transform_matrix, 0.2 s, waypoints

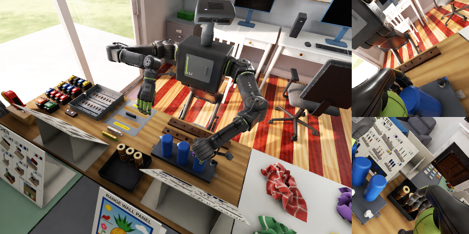R 428 -117 268, 0 -1 -100, 97 26 0, 53, tips 15 13 124, 21 81 125, 4 80 125, -12 81 122, -28 83 109. L 491 209 163, 0 0 -100, 98 21 0, 59, tips 14 -10 124, 21 -84 125, 4 -84 126, -13 -77 121, -28 -79 109. Base. Camera 966 264 891, -63 -28 -72, -45 89 5
right matrix: -0.261 0.965 0.003 0.428 0.965 0.261 -0.005 -0.117 -0.006 0.002 -1.000 0.268; gripper: 0.053; thumb: 0.015 0.013 0.124; index: 0.021 0.081 0.125; middle: 0.004 0.080 0.125; ring: -0.012 0.081 0.122; little: -0.028 0.083 0.109
left matrix: -0.206 0.978 -0.002 0.491 0.978 0.206 -0.002 0.209 -0.002 -0.002 -1.000 0.163; gripper: 0.059; thumb: 0.014 -0.010 0.124; index: 0.021 -0.084 0.125; middle: 0.004 -0.084 0.126; ring: -0.013 -0.077 0.121; little: -0.028 -0.079 0.109
base: 0.000 0.000 0.000

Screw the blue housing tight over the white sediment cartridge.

right matrix: -0.261 0.965 0.003 0.428 0.965 0.261 -0.005 -0.118 -0.006 0.002 -1.000 0.268; middle: 0.004 0.081 0.125; little: -0.028 0.082 0.109
left matrix: -0.565 0.825 0.004 0.490 0.825 0.565 0.005 0.208 0.002 0.006 -1.000 0.163; gripper: 0.067; thumb: 0.014 -0.005 0.124; index: 0.021 -0.088 0.125; middle: 0.004 -0.087 0.126; ring: -0.013 -0.088 0.121; little: -0.027 -0.087 0.109
